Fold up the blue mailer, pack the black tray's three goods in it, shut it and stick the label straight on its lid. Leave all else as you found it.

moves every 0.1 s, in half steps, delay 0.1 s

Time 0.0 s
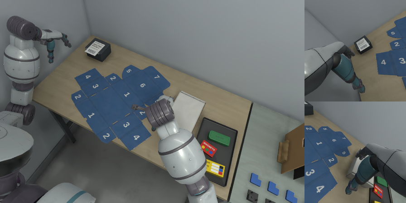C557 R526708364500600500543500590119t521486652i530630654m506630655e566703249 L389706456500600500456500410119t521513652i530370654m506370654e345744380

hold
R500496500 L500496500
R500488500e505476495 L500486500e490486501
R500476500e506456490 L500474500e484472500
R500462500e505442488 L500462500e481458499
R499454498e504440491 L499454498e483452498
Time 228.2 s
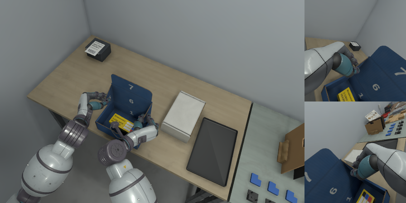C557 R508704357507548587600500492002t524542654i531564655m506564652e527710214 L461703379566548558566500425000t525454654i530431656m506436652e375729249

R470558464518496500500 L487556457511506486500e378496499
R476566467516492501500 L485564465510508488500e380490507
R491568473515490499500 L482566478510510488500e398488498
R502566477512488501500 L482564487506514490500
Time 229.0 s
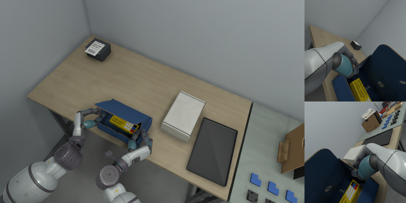C557 R503719346506530595600500494000t520543653i529564655m506564652e525713196 L454719369573530562564501423001t520454653i529431656m506435653e347727243

hold
hold
hold
Lt504484494i500518493
hold
hold
Rt504517495
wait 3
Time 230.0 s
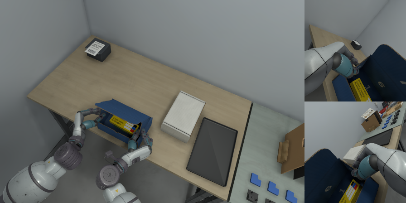C557 R503719346505530595600500494000t521543653i529564655m506564652e525713196 L454719369573530561564500423001t522455653i531432656m506436652e347727243

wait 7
Rt505517495
hold
hold
Lt501492498i499509497
Lt499500500i500501500m500500501
Lt500501500i500499500m500499500
hold
Lt500500499i500500499m500498499
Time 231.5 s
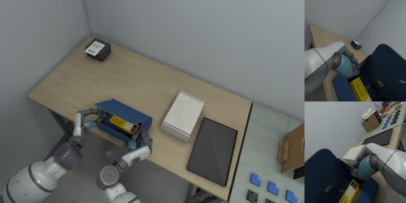C557 R503720346505530595600500494000t521543653i529564655m506564652e525713196 L455719369573530561564500423004t521457654i531430657m506435653e347727243

Li500499499m500498500
Lt500504499i500496499m500494500
Lt500509500i500487500m500490502
Lt500512501i499483499m500487502
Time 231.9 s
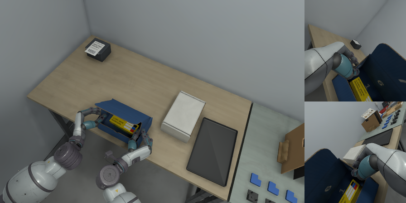C557 R503720346505530595600500494000t521543653i529564655m506564652e525713196 L455720369574531560563500422010t521459653i531427655m506431652e346727244

Lt500511501i499483497m500486502
Lt500511500i498489498m500487500
Lt500510500i499493500m500486500
Lt500507500i500498501m500491500
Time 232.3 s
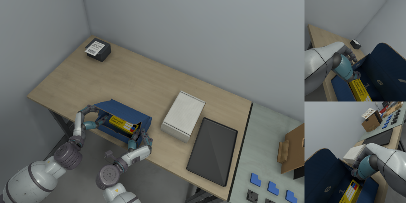C557 R503720346505530595600500495000t521543653i529563655m506564652e525713196 L455720369574531560563500422041t521473653i530409653m506414654e346727244

Lt500503500
Lt500499500
Lt500499500
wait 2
L485494488
L458484465e456490471
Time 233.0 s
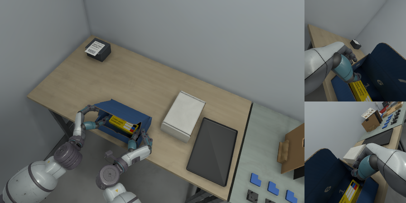C557 R503720346505530595600500495000t521543653i529563655m506564652e525713196 L455720369574531560563500422049t521477653i530407654m506407654e346727244

L436472454499502503500e428482469
L431462461498504505500e415474487
L440458483497510513500e407468525
L453460504495518521500e397458571
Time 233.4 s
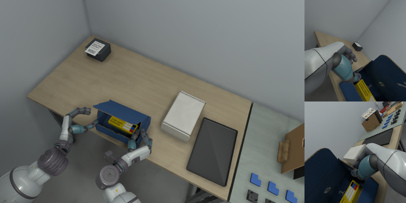C557 R503720346505530595600500495000t522543653i529563655m506564652e525713196 L443714361574533559562501421049t521477653i530407654m506407654e334724239

Rt505518494 L463464516492524529500e393448606
L468460525491526531500e395436625
L474458529491526531500e407428630
L480458531491526531500e419420631
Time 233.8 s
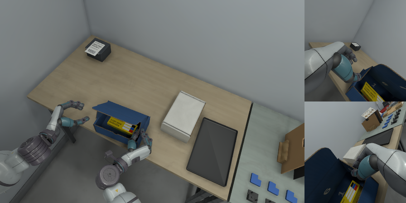C557 R503720346505531595600500495000t522543653i529562655m506564652e525713196 L435707364574550545548508412049t521477653i530408654m506407654e314714257

L486458530491528531500
L494456528491528531500
L502454526490526530500
L511456526490526530500
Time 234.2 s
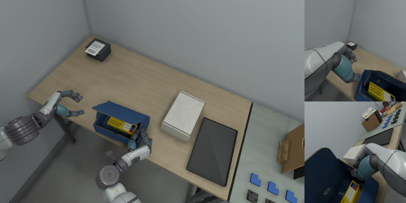C557 R503720346505531595600500495000t522543653i529562655m506564652e525713196 L432699368569567528528511405049t521477653i530408654m506407654e300698282

L517456525491526531500
L522454525493526530500
L526456520493526530500
R500500500500500500500 L499504498500500500500
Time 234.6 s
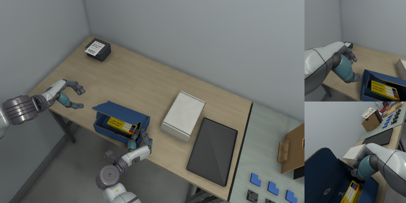C557 R503720346504531595600500495000t522543653i529562655m506564652e525713196 L435692372559579516513510401049t521477653i530408654m506407654e300686302

L499498503
L501500502500500500500
hold
hold
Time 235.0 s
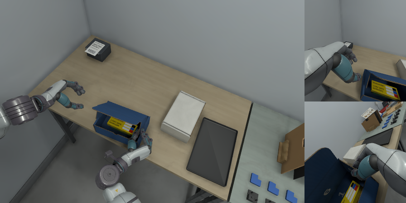C557 R503720346505530595600500495000t522543653i529562655m506564652e525713196 L434692372559579516513510401049t521477653i530408654m506407654e300686302

hold
Le512520487
Le524540472
Le533554463
Le538554460
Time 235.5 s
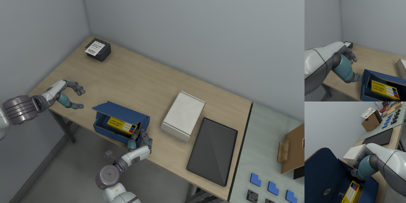C557 R503720346505530595600500495000t522543653i529562655m506564652e525713196 L434692372559579516513510401049t521477653i530408654m506407654e302690299

Le542556459
Le543552460
Le530538471
hold
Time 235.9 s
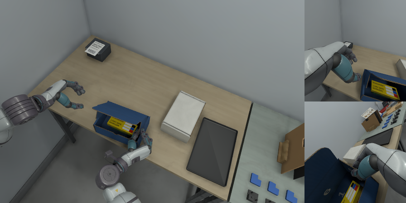C557 R503720346505530595600500495000t522543653i529562655m506564652e525713196 L435692372559579516513510401049t521477653i530408654m506407654e310700291

hold
hold
Rt503518494 L506486504497508511500
L512470505492518524500
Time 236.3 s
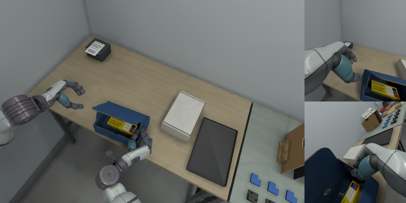C557 R503720346505530595600500495000t522543653i529562655m506564652e525713196 L435692372559579516513510401049t521477653i530408654m506407654e312702290

L516458510490522530500
L516464510490524532500
L521466505489524530500
L526466502489524530500
